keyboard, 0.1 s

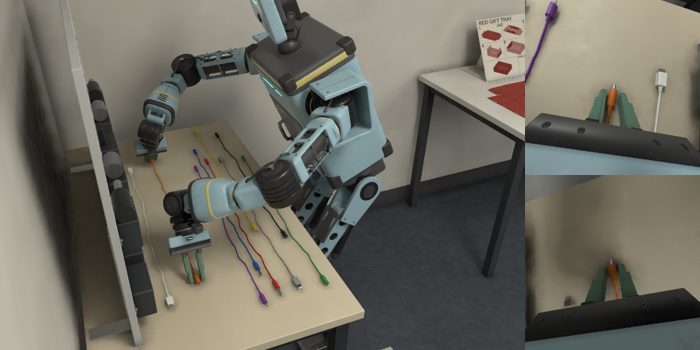R -455 991 1725, -20 82 54, 94 1 34, 22. L -209 991 1064, 20 82 -54, -94 0 -35, 22. Base. Camera 1007, -1 53 85, 100 3 0

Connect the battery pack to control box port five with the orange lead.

L> f1
